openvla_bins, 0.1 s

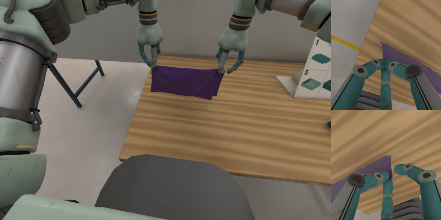R 229 -163 526, 0 66 75, 36 70 -61, 12, tips 0 -3 143, 23 13 147, -9 10 142. L -56 -196 551, 0 66 75, 63 -59 51, 0, tips 0 5 147, 5 -4 148, -9 -6 147. Base. Head 9 49. Camera 1277, 0 -66 -75

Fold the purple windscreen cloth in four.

128 128 128 128 128 128 0 128 128 128 128 128 128 128 128 128 128 128 128 128 128 128 44 128 128 128 128 128 128 128 128 128 128 128 128 128 128
